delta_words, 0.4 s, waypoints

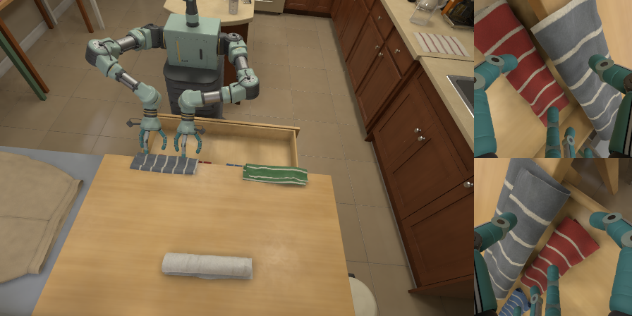R -338 979 729, -4 80 -59, 7 59 80, 97, tips 0 -56 147, 49 28 147, -49 28 147. L -170 977 716, -5 80 -59, -6 -60 -80, 95, tips 0 56 147, 48 -28 147, -48 -28 147. Base. Camera 1848, 6 82 58, 100 -7 0

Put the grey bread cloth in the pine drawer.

R left 5 down 10 near 57 tipnear 1 open 1t500500500i500500500m500500500 L left 4 down 11 near 56 tipnear 1 open 1t500500500i500500500m500500500 B500500500
